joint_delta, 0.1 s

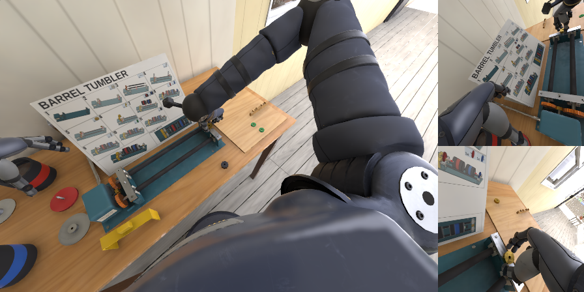R joints 109 27 -126 120 64 -86 139, 479 -158 920, 0 0 -100, 73 -68 0, 32, tips 15 23 124, 24 71 125, 6 70 125, -10 40 66, -22 39 59. L joints 61 87 -50 129 88 -63 13, 429 301 1040, 0 0 -100, -87 50 0, 96, tips 15 12 123, 21 -106 124, 4 -106 125, -13 -107 122, -28 -104 102. Torso joints 690. Base. Camera 112 -29 1386, 47 -22 -85, -43 -90 0

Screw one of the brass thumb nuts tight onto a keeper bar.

R486510517503492484494493t500503500i500498500m500495500r500500500l500500500 L500500500500499501500500 B500500500
